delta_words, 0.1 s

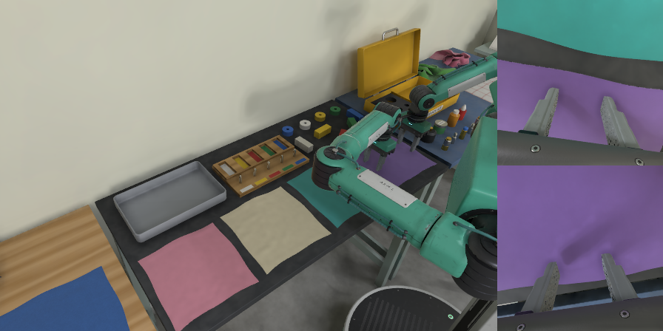R 614 873 1133, 0 100 0, -56 0 83, 50. L 455 873 1022, 1 100 0, -57 1 82, 50. Base. Camera 1748, 0 65 76, 100 0 0

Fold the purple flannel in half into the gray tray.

R down 8 L down 8 tipaway 0
